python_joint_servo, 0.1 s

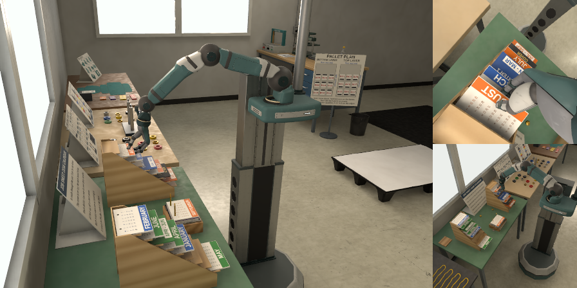R joints 102 65 68 34 172, -88 -676 1069, -7 -75 -65, 2 65 -76, 4, tips 15 37 124, 21 57 125, 4 56 125. Torso joints 918. Base. Camera 1512 -822 1750, -87 31 -38, 33 94 2
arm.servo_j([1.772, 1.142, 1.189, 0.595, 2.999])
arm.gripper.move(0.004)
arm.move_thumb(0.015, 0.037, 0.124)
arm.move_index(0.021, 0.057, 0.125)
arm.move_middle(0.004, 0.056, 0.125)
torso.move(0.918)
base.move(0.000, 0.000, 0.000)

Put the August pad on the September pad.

arm.servo_j([1.773, 1.128, 1.227, 0.549, 2.998])
arm.gripper.move(0.000)
arm.move_thumb(0.017, 0.059, 0.116)
arm.move_index(0.020, 0.044, 0.120)
arm.move_middle(0.005, 0.050, 0.122)
